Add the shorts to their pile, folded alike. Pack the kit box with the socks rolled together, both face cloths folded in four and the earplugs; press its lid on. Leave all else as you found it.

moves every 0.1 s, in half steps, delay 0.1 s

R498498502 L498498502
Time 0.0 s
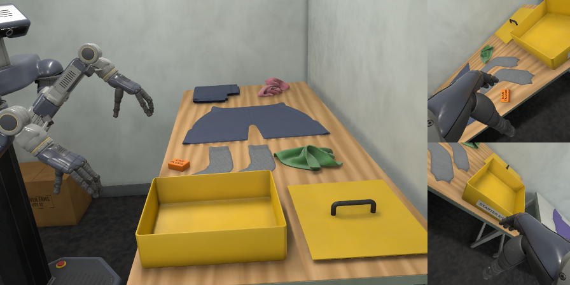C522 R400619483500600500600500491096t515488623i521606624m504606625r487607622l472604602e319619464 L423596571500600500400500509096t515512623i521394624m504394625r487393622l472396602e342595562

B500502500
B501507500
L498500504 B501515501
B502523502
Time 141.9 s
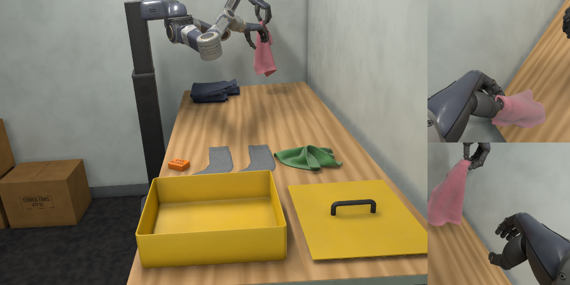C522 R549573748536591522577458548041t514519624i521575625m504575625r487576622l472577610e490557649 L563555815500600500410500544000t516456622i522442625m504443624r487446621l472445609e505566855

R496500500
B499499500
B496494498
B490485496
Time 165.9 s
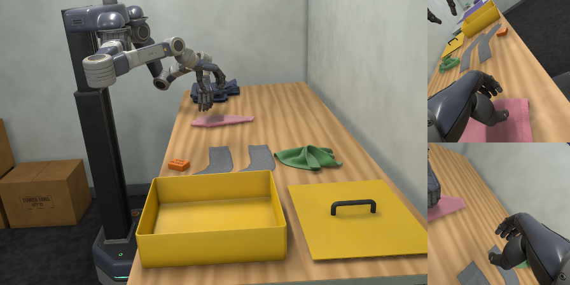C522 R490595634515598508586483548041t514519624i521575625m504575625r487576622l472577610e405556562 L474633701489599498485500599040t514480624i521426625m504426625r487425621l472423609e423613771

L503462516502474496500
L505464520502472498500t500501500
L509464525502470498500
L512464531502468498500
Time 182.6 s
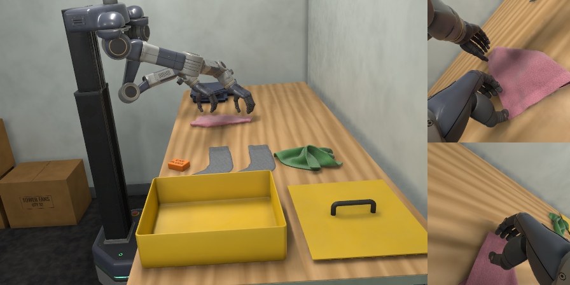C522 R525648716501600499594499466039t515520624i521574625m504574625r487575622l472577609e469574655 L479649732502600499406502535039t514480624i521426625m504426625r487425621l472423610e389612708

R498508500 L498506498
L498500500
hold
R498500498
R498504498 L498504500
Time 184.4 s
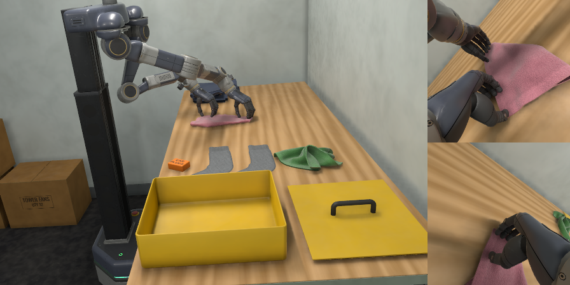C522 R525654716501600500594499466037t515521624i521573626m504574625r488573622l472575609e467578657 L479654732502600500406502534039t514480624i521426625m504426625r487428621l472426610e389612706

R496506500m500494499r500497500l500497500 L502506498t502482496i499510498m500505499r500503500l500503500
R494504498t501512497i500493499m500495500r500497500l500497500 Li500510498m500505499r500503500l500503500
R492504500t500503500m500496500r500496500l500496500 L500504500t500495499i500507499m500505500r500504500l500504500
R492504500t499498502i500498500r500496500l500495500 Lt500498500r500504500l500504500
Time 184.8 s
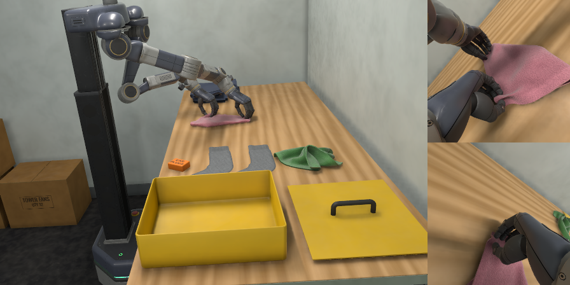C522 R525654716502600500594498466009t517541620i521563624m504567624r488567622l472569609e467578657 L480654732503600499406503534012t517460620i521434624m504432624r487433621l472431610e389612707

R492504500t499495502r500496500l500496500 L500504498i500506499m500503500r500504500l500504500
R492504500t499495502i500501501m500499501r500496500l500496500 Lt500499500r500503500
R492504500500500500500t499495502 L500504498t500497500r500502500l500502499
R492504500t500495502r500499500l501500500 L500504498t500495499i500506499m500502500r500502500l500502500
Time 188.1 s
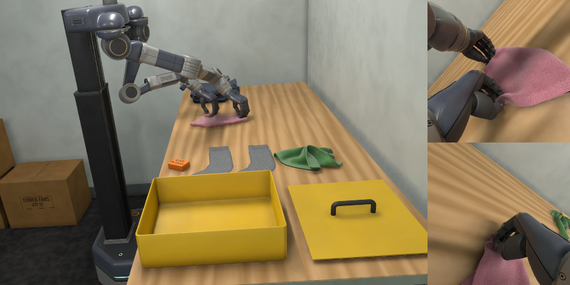C522 R521654717504600499594496466000t515548620i521555624m504556623r488554622l472556609e467578658 L483654731505600498406505534001t515458622i521441625m504442624r487446621l472443610e390613708

R500464494t502508497 L496462496502500504500t502488496e509504510
R500458496502500502500 L496458496502500504500l500501500e509508516
R500456496502500504500t500494504i500498501m500499502r500494500l501496500 L498458494502498504500m500504499e511510517
R500456496502498504500 L498458494502498504500e511510517
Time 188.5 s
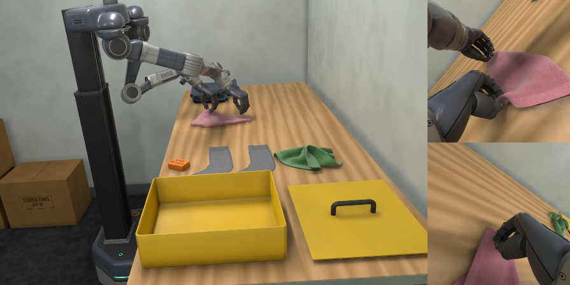C522 R522646717501600500594498466000t514548620i521556625m504555624r488553622l472555609e469575655 L482646730502600500406502534001t515457622i521440625m504442624r487446621l472444610e391614709

R500458492504496502500t501496503i500496500m500497501r500497500 L498456492502496502500t502488495i499512496
R500456492506494500500t501498501i500496499r500502499l500501500 L497456488504494500500r500501500
R499456490504494498500t502506498i500494498m500498499 L495458486506494500500
R500472492t502514494i499491496m500496498r500502500 L495474490t502487495l500501500
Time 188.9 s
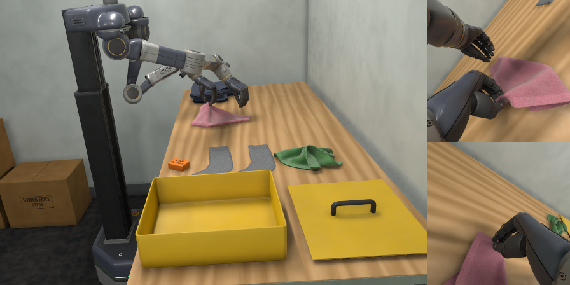C522 R522637715500600503595500469000t514543624i521553626m504553625r488550621l473552609e472571649 L482637729501600503405500531001t515458622i521440626m504443624r487447621l472444610e392615712

Rt502510497i499493498m500498499 L498492496
Rt501502500i500497499m500501500 Lm500504499
Rm500501500
R498498500m500499500 L498498500i499513496
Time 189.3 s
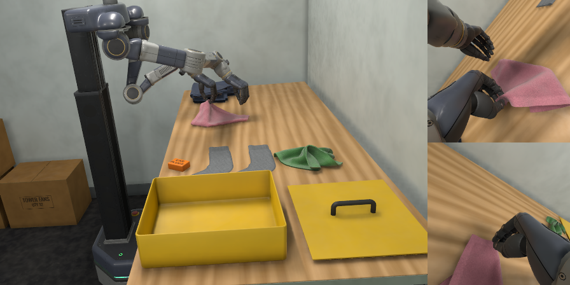C522 R522635715501600503595500470000t514544624i521553626m504553625r487551622l472553609e473570647 L482635728500600504405499530001t515458622i521440626m504443625r488447621l472445610e393616713

Rm500499500 Lm501504498
R496500504t501501499i500498499m500501500r500501500l500501500 L496504500r500501500
R497506512498498500500t501497500i500501500r500503500l500503500 L496510500t502486494m500505498l500501500
R497508518496498500500t501490500i500506500m500507500r500509500l500507500 L496512500
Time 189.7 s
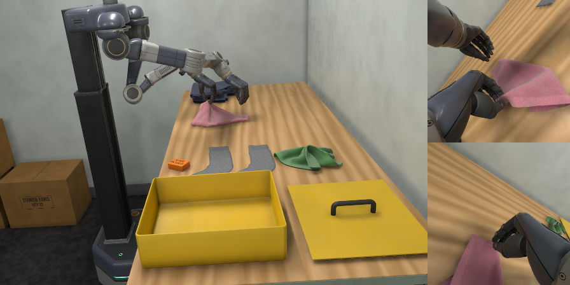C522 R522635716501600503596500470000t514543624i521553625m504553625r488552622l472554609e472570647 L482635728500600504405499530001t515458622i521441626m504444625r487448621l472445610e393616713

R495508518496498500500t501494501i500503500m500503501r500505500l500505500 L496512502498500500500
R495510518498498500500t500490500i500509500m500508500r500509500l500509500 L496512502
R495512518498498500500t500496500i500503500m500503500r500503500l500504500 L496512500i499513495
R497512516496498500500t500491500i500509500m500509500r500509500l500509500 L496514500
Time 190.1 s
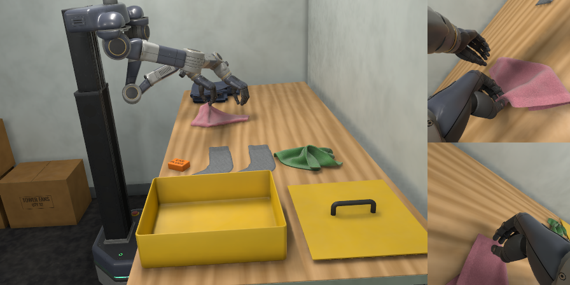C522 R522637720500600500596500472011t515534624i521560625m504560625r487561622l472562609e471571653 L482638728500600503405500530001t515458622i521441626m503444625r488448621l472446609e391615712

R497512516496496498500t500497500i500503500m500503500r500503500l500503500 L496514502
R497512514t500491500i500509500m500509500r500509500l500509500 L496514502498500500500
R497514510496498500500t500497500i500502500m500502500r500502500l500502500 L496514502
R496514508496498500500t500491500i500509500m500509500r500509500l500509500 L496516502
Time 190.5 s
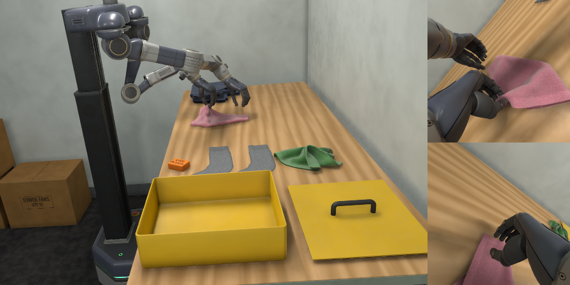C522 R521641723501600497597499474027t515526624i521568625m504568625r487568622l472570609e469572658 L481641729500600502405500530001t515458622i521441626m503444625r488448621l472446609e390614710

R496514506496498500500t500497500i500502500m500502500r500502500l500503500 L496516500
R498516504498498500500t500493500i500507500m500507500r500507500l500507500 L496514500
R498516502498498500500t500495500r500505500 L496514502498502500500
R498516500l500504500 L496514502
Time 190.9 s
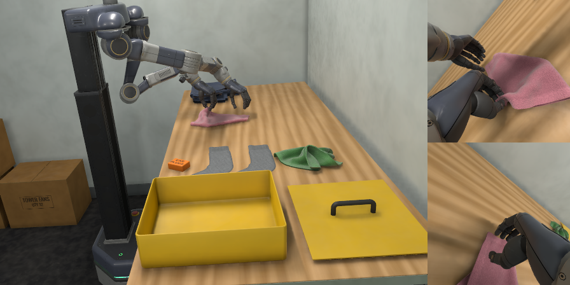C522 R521644724500600495597499476039t515520624i521574626m504574625r487575622l472577609e468573662 L481645729500600501405500530001t515458622i521441626m503444625r488448621l472446609e389613709

R500516498 L496512502
R498516498 L496512500
R498516498 L496512500498500500500e502496492
R498516498 L496512500
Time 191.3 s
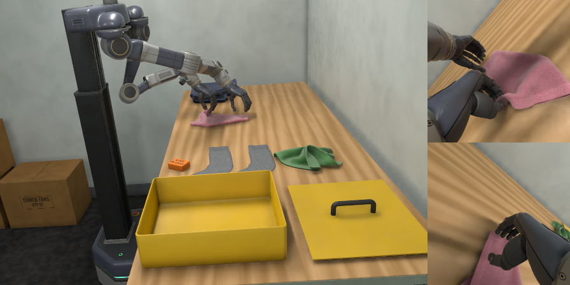C522 R521648724500600494597498476044t515517624i521576625m504577625r487577622l472579609e466574663 L481648730500600501405500531001t515458622i521441626m503444625r488448621l472446609e389613709

R498514498 L498510502
L498506500
R498500500
hold
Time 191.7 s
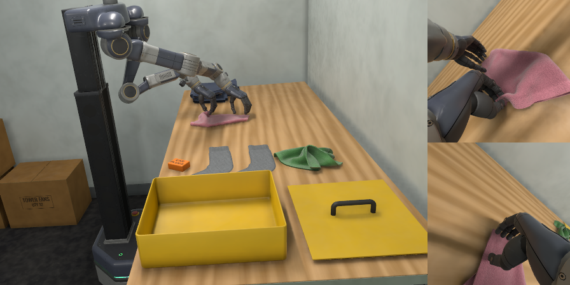C522 R521651724500600494597498476044t515517624i521576625m504577625r487577622l472579609e465576664 L480650730500600500405500531001t515458622i521441626m503444625r488448621l472446609e389613708

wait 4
L500498498
hold
hold
R498504498
R498510498
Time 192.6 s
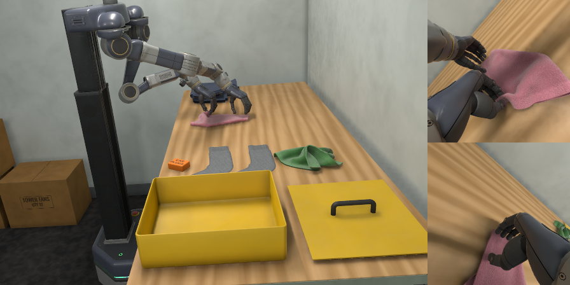C522 R521651724500600494597498476044t515517624i521576625m504577625r487577622l472579609e465576664 L481650730500600500405500531001t515458622i521441626m503444625r488448621l472446609e389613708

R498514498
R498514498
R498512500
R498510500
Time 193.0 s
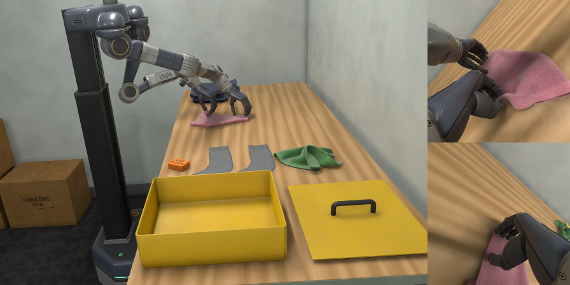C522 R521654724500600494597498476044t515517624i521576625m504577625r487577622l472579609e464577665 L481650730500600500405500531001t515458622i521441626m503444625r488448621l472446609e389613708

R496508498
R496508498i499501500
R498508498t502500500
hold
Rt502502501i500499500m500499500r500498500l500498500
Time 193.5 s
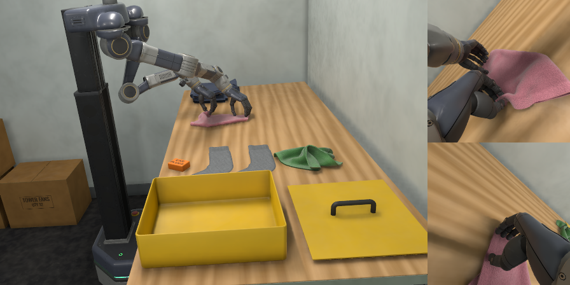C522 R521654725500600494597498476045t514517624i521577625m504577625r487577622l472579609e464577666 L481650730500600500405500531001t515458622i521441626m503444625r488448621l472446609e389613708

R496508498t502507500i500497500r500494500l500494500
R494508498t502514498i500493499m500497499
R494508498t503522496i500489498m500494499r500496500l500496500
R494508498i500490498m500494499r500497500l500497500
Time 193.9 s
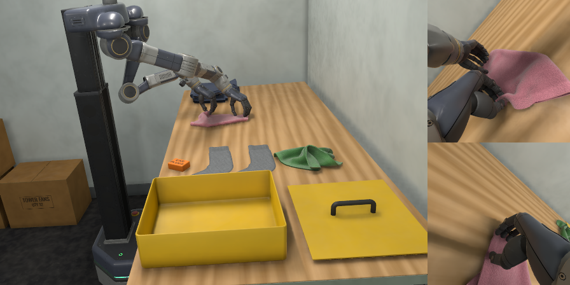C522 R521654725500600494597498476034t514524623i521572625m504575624r487572622l472574609e464577666 L480650730500600500405500531001t515458622i521441626m503444625r488448621l472446609e389613708

R494506498t502512497i500492499m500494500r500496500l500496500
R492506498t500504499i500496500m500496500r500495500l500495500
R492504498t500499501m500497501r500495500l501495500
R492504498500500500500t499496502i500500501r500496500l501496500
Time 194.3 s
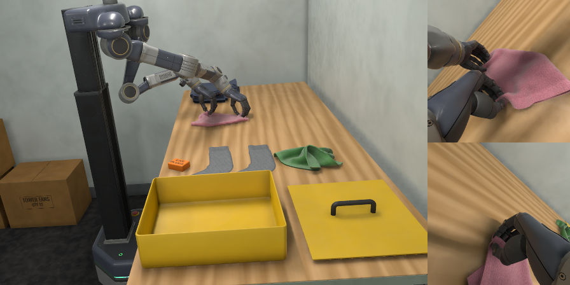C522 R520655725501600494597498476013t516538621i521564624m504568624r487567622l472569609e464578666 L481650730500600500405500531001t515458622i521441626m503444625r488448621l472446609e389613708

R492506498t499495502r500497500l500497500
R492506498m500499501r500497500l500497500
R492506498t500496501i500501500r500499500l500499500e502496500
R490506499t499493503i501501501r500503500l500503500
